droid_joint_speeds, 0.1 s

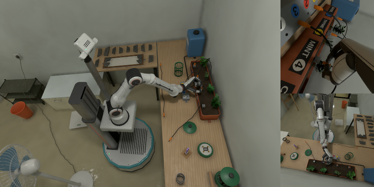R joints -21 31 110 -1 -43 -58, 785 273 149, 93 -16 -33, 18 98 2, 0, tips 24 53 154, 26 78 156, 9 64 89, -14 60 79, -31 59 72. Torso joints 477. Base. Camera 503 -638 1402, -18 55 -81, 98 10 -14

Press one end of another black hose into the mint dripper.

[-0.01, 0.02, 0.01, 0.03, -0.03, -0.01, 1.00, 0.000, 0.000, 0.000, 0.000, 0.000, 0.000, 0.000, 0.000, 0.000, 0.000, 0.000, 0.000, 0.000, 0.000, 0.000, 0.000, 0.000, 0.000, 0.00]
